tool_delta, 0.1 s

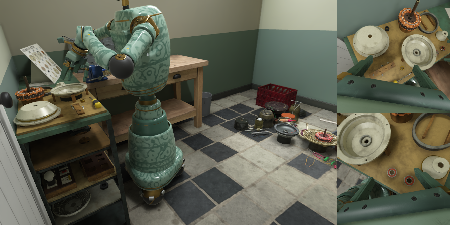R -613 342 1313, -19 84 -51, -95 -1 32, 110. L -492 226 992, -57 82 7, 11 -1 99, 110. Base. Camera 1237, -2 42 91, 100 5 0

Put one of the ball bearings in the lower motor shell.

R494499500501497500500 B500500500
